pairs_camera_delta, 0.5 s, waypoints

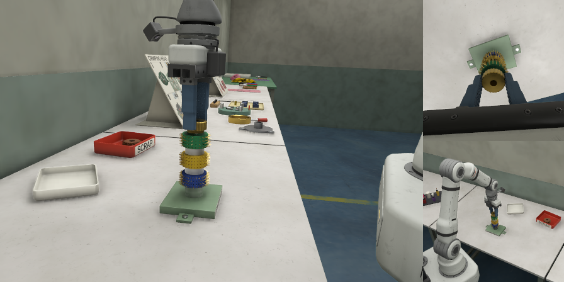R -27 -35 542, -3 97 25, 37 -22 90, 36. Camera 254, 4 -97 -25

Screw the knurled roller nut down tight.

position x=+1 y=+0 z=-1 rotation rx=-1.5 ry=+36.9 rz=+9.6 grip=-9
